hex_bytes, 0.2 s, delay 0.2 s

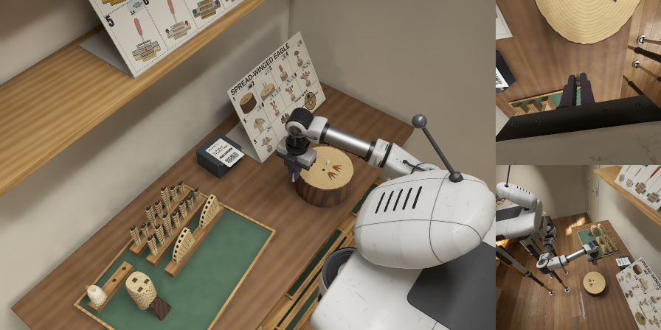R 130 1187 928, -1 100 -1, 83 0 -55, 8. Base. Camera 2209, -1 78 63, 100 1 0

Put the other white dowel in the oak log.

9D98D583B809802808FEF800800800
